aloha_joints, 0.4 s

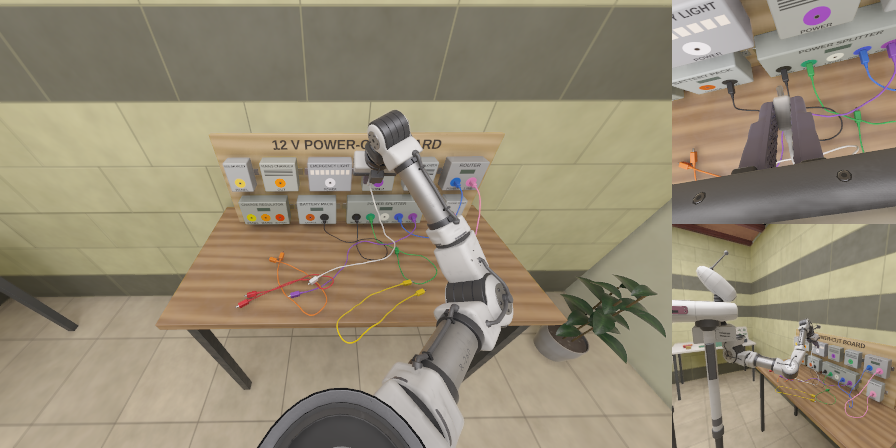R joints 48 77 -50 102 59 -101 32, 845 -61 1111, 60 5 -80, 6 -100 -1, 13. Torso joints 638. Base. Camera 254 5 1438, 76 4 -65, 6 -100 0
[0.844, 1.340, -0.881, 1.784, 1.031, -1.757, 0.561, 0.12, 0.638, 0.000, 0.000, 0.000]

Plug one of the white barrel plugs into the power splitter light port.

[0.910, 1.208, -0.984, 1.727, 0.960, -1.657, 0.442, 0.00, 0.637, 0.000, 0.000, 0.000]
